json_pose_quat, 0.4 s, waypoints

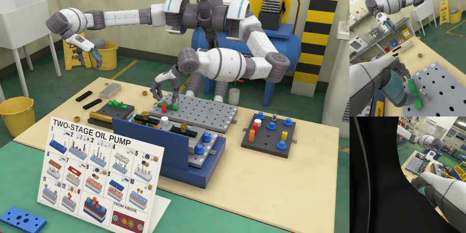R 670 -461 156, -15 0 -99, 4 100 0, 74, tips 22 11 154, 34 105 155, 9 105 155. L 748 -7 81, -2 0 -100, 5 100 0, 50, tips 21 -22 154, 34 -92 155, 9 -93 155. Base. Camera 2013 505 877, -78 -29 -55, -35 94 -1
{"right": {"position": [0.670, -0.461, 0.156], "rotation": [0.075, -0.022, -0.997, 0.000], "gripper": 0.074, "thumb": [0.022, 0.011, 0.154], "index": [0.034, 0.105, 0.155], "middle": [0.009, 0.105, 0.155]}, "left": {"position": [0.748, -0.007, 0.081], "rotation": [0.012, -0.023, -1.000, 0.002], "gripper": 0.050, "thumb": [0.021, -0.022, 0.154], "index": [0.034, -0.092, 0.155], "middle": [0.009, -0.093, 0.155]}, "base": [0.000, 0.000, 0.000]}

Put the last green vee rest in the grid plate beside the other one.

{"right": {"position": [0.671, -0.461, 0.155], "thumb": [0.022, 0.010, 0.154], "index": [0.034, 0.106, 0.155]}, "left": {"position": [0.792, -0.151, 0.102], "rotation": [0.005, -0.028, -1.000, 0.001], "gripper": 0.062, "thumb": [0.021, -0.016, 0.154], "index": [0.033, -0.099, 0.155], "middle": [0.009, -0.100, 0.155]}}
